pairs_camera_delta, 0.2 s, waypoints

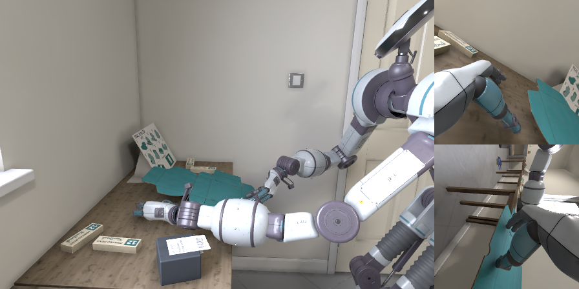R 144 246 1323, -85 49 17, -10 17 -98, 89, tips 21 3 154, 29 113 155, 6 113 154. L -237 248 1172, -16 15 97, 99 -2 17, 119, tips 22 14 152, 30 -130 154, 6 -130 154. Base. Camera 1333, 1 -97 -24

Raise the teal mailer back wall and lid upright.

R: position x=+0 y=+0 z=+0 grip=-20 thumb thumb_x=+1 thumb_y=+13 thumb_z=+1 index index_x=+0 index_y=-9 index_z=+1 middle middle_x=+0 middle_y=-5 middle_z=+0 | L: position x=-1 y=-2 z=+9 thumb thumb_x=+0 thumb_y=+0 thumb_z=+0 | base forward=+0 left=-1 turn_left=+0.0
